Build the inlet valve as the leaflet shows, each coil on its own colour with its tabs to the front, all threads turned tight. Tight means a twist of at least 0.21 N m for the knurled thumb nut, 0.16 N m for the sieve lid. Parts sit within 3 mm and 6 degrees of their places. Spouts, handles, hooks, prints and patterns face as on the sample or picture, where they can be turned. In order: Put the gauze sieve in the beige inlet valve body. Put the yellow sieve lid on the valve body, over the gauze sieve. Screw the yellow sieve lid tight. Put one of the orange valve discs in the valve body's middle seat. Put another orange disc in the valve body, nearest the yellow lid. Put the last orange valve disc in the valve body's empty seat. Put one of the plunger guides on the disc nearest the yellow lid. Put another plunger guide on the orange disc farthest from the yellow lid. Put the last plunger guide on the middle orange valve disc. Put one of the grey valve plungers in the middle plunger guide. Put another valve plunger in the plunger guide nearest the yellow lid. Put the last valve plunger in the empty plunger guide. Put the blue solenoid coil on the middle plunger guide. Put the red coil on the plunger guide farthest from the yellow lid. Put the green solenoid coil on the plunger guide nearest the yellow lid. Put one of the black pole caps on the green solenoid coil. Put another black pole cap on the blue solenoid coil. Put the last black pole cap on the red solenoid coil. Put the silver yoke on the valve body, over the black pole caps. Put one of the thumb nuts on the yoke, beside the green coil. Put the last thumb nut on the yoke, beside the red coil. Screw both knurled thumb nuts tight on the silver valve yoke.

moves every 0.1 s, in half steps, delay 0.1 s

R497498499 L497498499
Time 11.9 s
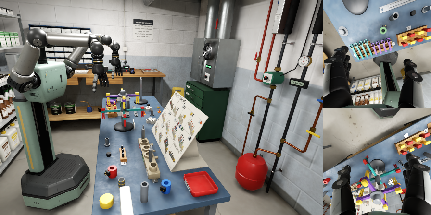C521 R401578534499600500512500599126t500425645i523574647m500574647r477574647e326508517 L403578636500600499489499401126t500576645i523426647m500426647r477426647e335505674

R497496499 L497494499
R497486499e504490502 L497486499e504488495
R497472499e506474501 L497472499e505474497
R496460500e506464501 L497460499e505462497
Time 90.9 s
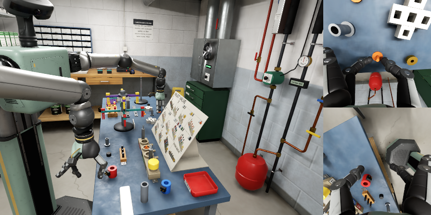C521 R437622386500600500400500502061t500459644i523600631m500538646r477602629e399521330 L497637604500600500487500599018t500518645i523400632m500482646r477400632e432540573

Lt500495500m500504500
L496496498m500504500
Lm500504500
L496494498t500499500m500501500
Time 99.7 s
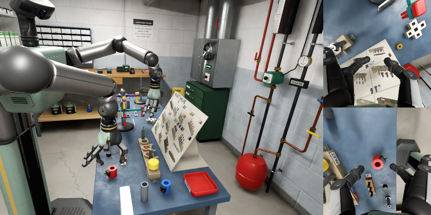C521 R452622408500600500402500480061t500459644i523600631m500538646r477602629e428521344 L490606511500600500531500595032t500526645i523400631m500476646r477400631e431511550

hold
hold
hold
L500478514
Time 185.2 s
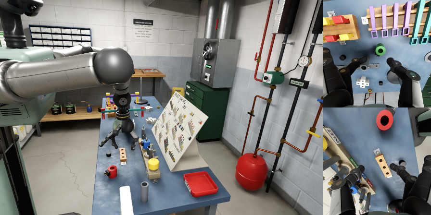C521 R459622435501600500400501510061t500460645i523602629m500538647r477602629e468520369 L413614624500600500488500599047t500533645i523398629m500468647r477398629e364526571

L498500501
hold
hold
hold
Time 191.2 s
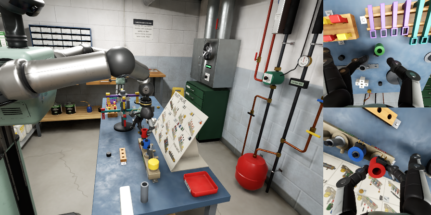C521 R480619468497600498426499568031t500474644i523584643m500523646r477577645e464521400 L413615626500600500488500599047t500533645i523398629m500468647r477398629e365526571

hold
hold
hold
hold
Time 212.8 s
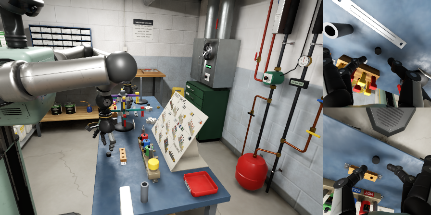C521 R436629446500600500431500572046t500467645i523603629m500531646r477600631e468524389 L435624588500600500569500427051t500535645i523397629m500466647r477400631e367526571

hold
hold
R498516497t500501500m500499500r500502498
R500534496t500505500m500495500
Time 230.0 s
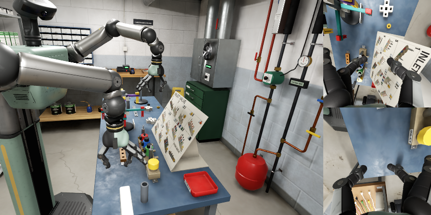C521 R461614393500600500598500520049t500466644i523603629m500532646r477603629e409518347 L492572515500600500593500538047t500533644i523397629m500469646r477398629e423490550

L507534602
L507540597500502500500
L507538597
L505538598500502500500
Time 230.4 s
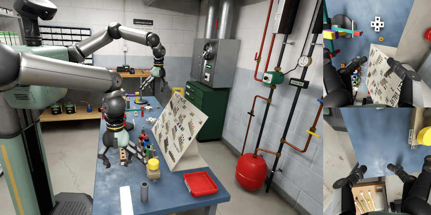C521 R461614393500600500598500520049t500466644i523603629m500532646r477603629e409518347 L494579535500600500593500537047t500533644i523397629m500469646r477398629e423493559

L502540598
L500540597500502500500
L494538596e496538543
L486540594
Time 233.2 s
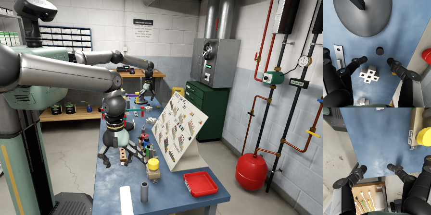C521 R461614393500600500598500520049t500466644i523603629m500532646r477603629e409519347 L470628639500600500595500532047t500533644i523397629m500469646r477398629e411535596

hold
L496496498
hold
L497500499499498498500t500498500m500502500
L501510506499492498500t500494500m500506500
L505522511502490499500t500491500m500509500e532544473
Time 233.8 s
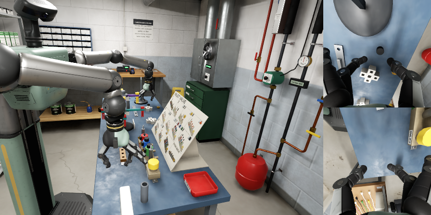C521 R461614393500600500598500520049t500466644i523603629m500532646r477603629e409519347 L470628639500600499594500534046t500533644i523397629m500469646r477398629e412536595

L504538507502492499500t500489500m500511500e531554471
L501544502500494500500m500507500e522546475
L497536499t500494499i500502502m500510498r500502502e515534483
L496522498t500501500i500500501m500500501r500499500
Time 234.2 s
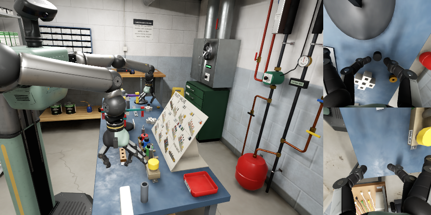C521 R462614393500600500598500520049t500466644i523603629m500532646r477603629e409519347 L471636641500600500592500539027t500523644i523397629m500479646r477398629e416544591

L496508498t500499501m500502501
Lt500494499i500501501m500509498r500501501
Lt500483494i500504503m500526488r500504503
Lt500474488i500505505m500536479r500506505
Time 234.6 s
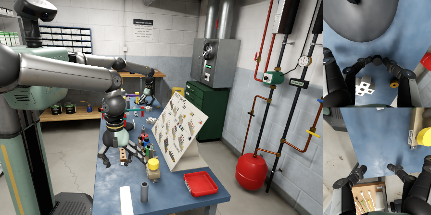C521 R461614393500600500598500520049t500466644i523603629m500532646r477603629e409519347 L471639641500600500592500539021t500522645i523399630m500483647r477398630e417547590

Lt500479491i500507505m500529484r500507506
L497490495t500482493i500506504m500524488r500506504
L498472489t500489497i500507505m500516494r500505504
L501456476t500495499i500507504m500508498r500505503
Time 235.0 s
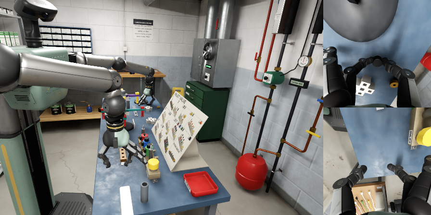C521 R461614394500600500598500520049t500466644i523603629m500532646r477603629e409519347 L472638641500600500592500539016t500519644i523408637m500485645r477408638e416545591

L509452447i500507504m500507498r500506504
L519454422500498500500i500506503m500507498r500504503
L525454409t500495499i500506503m500506498r500503502
L524458407t500496499r500499499e500462496
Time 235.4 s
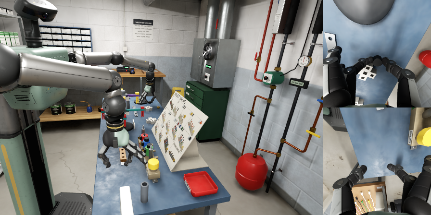C521 R461614394500600500598500520049t500466644i523603629m500532646r477603629e409519347 L475630631501600500592499540018t500520645i523415642m500484646r477413641e411537596

L528458405501498502500i500501501m500505498r500496497e508468490
L528458405501496502500i500498499m500504499r500496497e519478481
L530460405498496501500t500497499i500496498r500499499e526484474
L531462407498496501500i500495497e533480465
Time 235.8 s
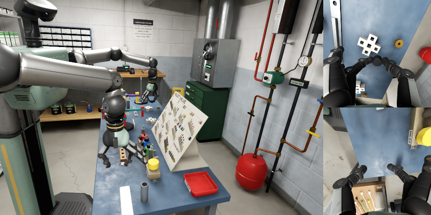C521 R461614393500600500598500520049t500466644i523603629m500532646r477603629e409519347 L482620608500600501591500542019t500520645i523417643m500483646r477411640e412529594

L533460406i500495497e534472460
L530460408500496500500r500499499e536468456
L529460406500494500500i500497498e537468451
L527462407498494501500i500497498r500498499e537470446
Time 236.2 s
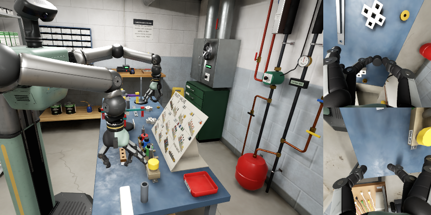C521 R461614393500600500598500520049t500466644i523603629m500532646r477603629e409519347 L490612587500600500589500545019t500520645i523412640m500483647r477412640e419521586

L528462405498494501500e537472442
L526462406500494500500e535474440
L520464405500496500500e530470439
L515464403500494500500
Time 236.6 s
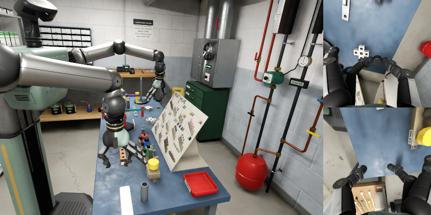C521 R461614393500600500598500520049t500466644i523603629m500532646r477603629e409519347 L496605569499600500588501548019t500520645i523410639m500483647r477410639e424516577

L508466400498494501500e522474441
L500470398498494501500e518476446
L492472401500494500500e514478451
L484476399500494500500e511476453
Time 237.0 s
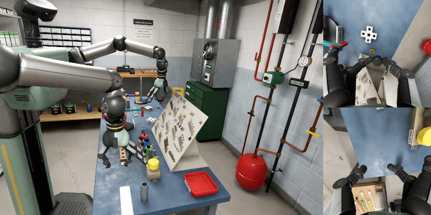C521 R461614393500600500598500520049t500466644i523603629m500532646r477603629e409519347 L499598547499600499585501552019t500520645i523410638m500483647r477410639e428510566

L479484400500494500500e512482455
L478492401e513492457
L475500400498496501500e512492452
L472506402498494501500e511492450
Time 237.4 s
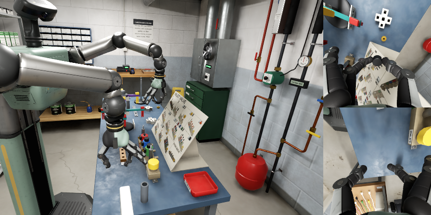C521 R461614393500600500598500520049t500466644i523603629m500532646r477603629e409519347 L495594524499600499583501555019t500520645i523410638m500483647r477410639e430505557

L469512402
L469516402500496500500
L473520404
L473524404498498501500
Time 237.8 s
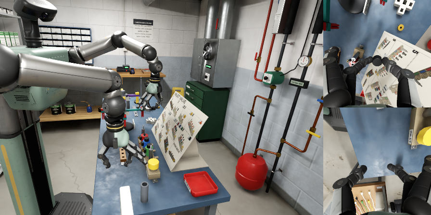C521 R461614393500600500598500520049t500466644i523603629m500532646r477603629e409519347 L489597502498600499581502558019t500520645i523410638m500483647r477410639e432505547

L474528406497498499500
L475530404499496498500
L476532409
L479538418
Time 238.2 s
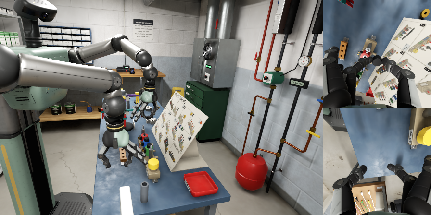C521 R461614393500600500598500520049t500466644i523603629m500532646r477603629e409519347 L483604477498600499580502560019t500520645i523410638m500483647r477410639e436511530

L485542446e507528448
L492536472
L495520492
hold
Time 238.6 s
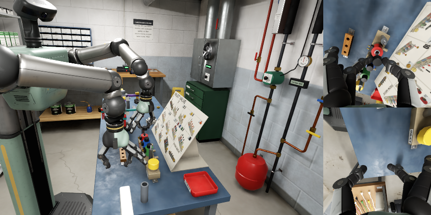C521 R461614393500600500598500520049t500466644i523603629m500532646r477603629e409519347 L481612466498600499580502561019t500520645i523410638m500483647r477410639e437515523

L498498504500498500500
hold
hold
hold
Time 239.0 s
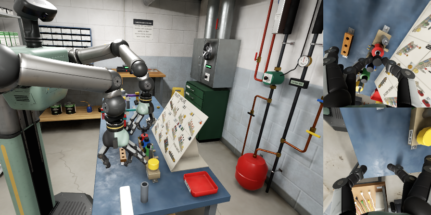C521 R461614393500600500598500520049t500466644i523603629m500532646r477603629e409519347 L481612466498600499579502561019t500520645i523410638m500483647r477410639e438516523

hold
L497498507
L498498508
hold
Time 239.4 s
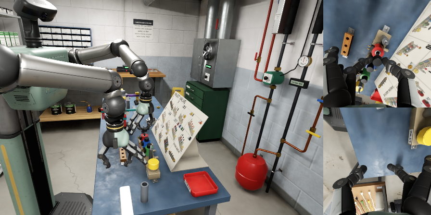C521 R461614393500600500598500520049t500466644i523603629m500532646r477603629e409519347 L481612467498600499579502561019t500520645i523410638m500483647r477410639e438516523

hold
hold
L495504503
L493510504
L494516506
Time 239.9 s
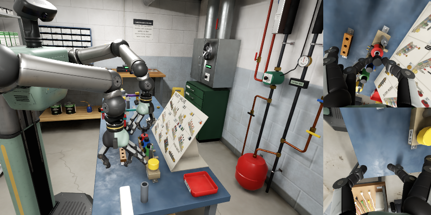C521 R461614393500600500598500520049t500466644i523603629m500532646r477603629e409519347 L481613467498600499579502561019t500520645i523410638m500483647r477410639e438516524

L496520505
L497516502
L498510501
L498506501
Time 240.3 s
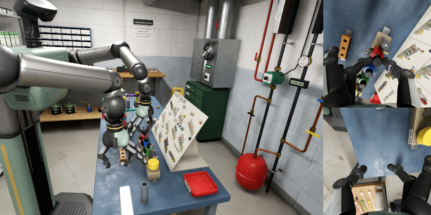C521 R461614393500600500598500520049t500466644i523603629m500532646r477603629e409519347 L480617468498600499579502561019t500520645i523410638m500483647r477410639e438519524

L497506502
L497506502
L497504502
L498502501
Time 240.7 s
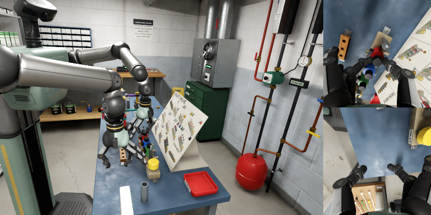C521 R461614393500600500598500520049t500466644i523603629m500532646r477603629e409519347 L480619467498600499579502561019t500520645i523410638m500483647r477410639e439520524

hold
hold
hold
Lt500499499m500502499
L498500504t500501500m500501500
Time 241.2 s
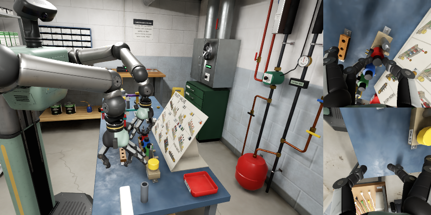C521 R461614393500600500598500520049t500466644i523603629m500532646r477603629e409519347 L481619467498600499579502561019t500520645i523410638m500483647r477410639e439520524

Lm500499500
L497498502
L497494502t500501500m500499500
L497488502t500502500m500498500
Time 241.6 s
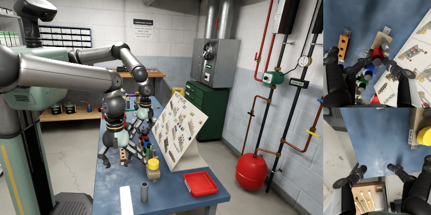C521 R461614393500600500598500520049t500466644i523603629m500532646r477603629e409519347 L481619467498600499579502561022t500522645i523410638m500482647r477410639e439520524

L497472502t500505500m500495500r500499499
L498456508t500507500i500494496m500492500r500494495
L500448531500502500500i500491493m500493500r500491493
L503448557t500503500i500490493r500490493
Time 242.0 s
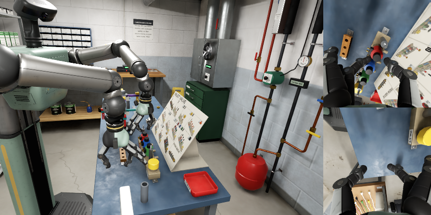C521 R461614393500600500598500520049t500466644i523603629m500532646r477603629e409519347 L481611470498600499579502561034t500527645i523406635m500475647r477406635e438515527

L505446579500504500500i500493494r500493495
L504446589r500496497e483460563
L504444592500504500500i500499499r500498498e478458563
L503444591500504500500i500496496e475462558
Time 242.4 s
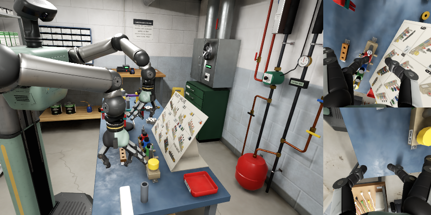C521 R461614393500600500598500520049t500466644i523603629m500532646r477603629e409519347 L482601486499600499581502559037t500528645i523401632m500473647r477398630e435508538

L501446592500504500500i500496496e468454551
L499446593500506500500i500496496r500497497e466454547
L497448594500508500500e466464547
L496452595500506500500
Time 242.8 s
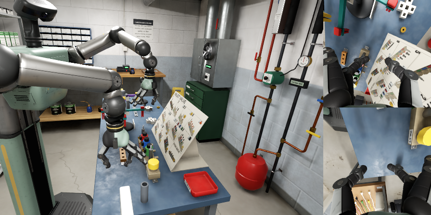C521 R461614393500600500598500520049t500466644i523603629m500532646r477603629e409519347 L483589506499600499583501555037t500528645i523401632m500473647r477400632e428498552

L492454597501506502500
L489458599501508502500
L484468598502510499500
L480476600502510499500
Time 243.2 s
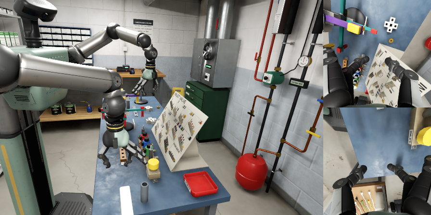C521 R461614393500600500598500520049t500466644i523603629m500532646r477603629e409519347 L481580527499600499586502550037t500528645i523401632m500473647r477400631e419493564

L477486602500508500500e463492549
L475498603500510500500
L473514600502510499500
L471530596502510499500
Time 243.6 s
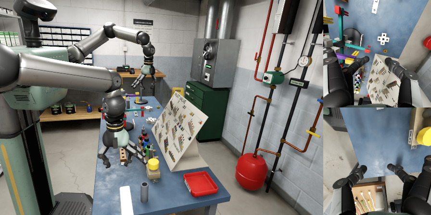C521 R461614393500600500598500520049t500466644i523603629m500532646r477603629e409519347 L476579552499600499590501543037t500528645i523401632m500473647r477400631e407492580

L472542591500510500500
L472550586500510500500
L468556581502508499500
L467558580502508499500
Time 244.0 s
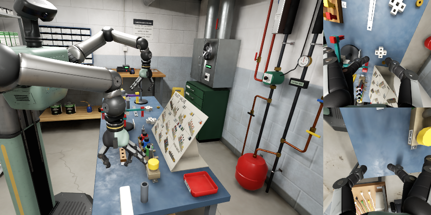C521 R461614393500600500598500520049t500466644i523603629m500532646r477603629e409519347 L471588569500600499593501537037t500528645i523401632m500473647r477400631e402497589

L466562578500508500500
L465564576500506500500e473560548
L461562574502506499500e469566548
L457560574502506499500e459562544
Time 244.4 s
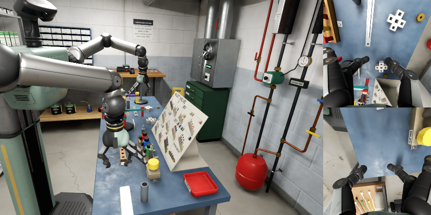C521 R461614393500600500598500520049t500466644i523603629m500532646r477603629e409519347 L463602586500600500595501532037t500528645i523401632m500473647r477400631e395508600

L454554574499506498500e458558538
L450552574500504500500e456560535
L447548573502504499500e449556532
L448544571e450552526
